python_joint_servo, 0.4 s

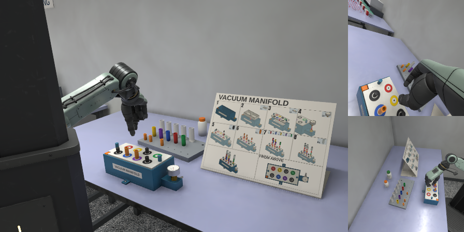R joints 74 -8 118 29 -80 -42, 301 -351 173, 7 -2 -100, 87 -49 7, 14, tips 20 33 149, 21 79 150, 8 52 88, -14 49 79. Torso joints 806. Base. Camera -722 -107 545, 88 -35 -31, -39 -92 -6
arm.servo_j([1.289, -0.134, 2.051, 0.502, -1.396, -0.730])
arm.gripper.move(0.014)
arm.move_thumb(0.020, 0.033, 0.149)
arm.move_index(0.021, 0.079, 0.150)
arm.move_middle(0.008, 0.052, 0.088)
arm.move_ring(-0.014, 0.049, 0.079)
torso.move(0.806)
base.move(0.000, 0.000, 0.000)

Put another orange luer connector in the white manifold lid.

arm.servo_j([1.188, 0.067, 1.809, 0.442, -1.307, -0.658])
arm.move_index(0.020, 0.079, 0.150)
arm.move_middle(0.008, 0.052, 0.090)
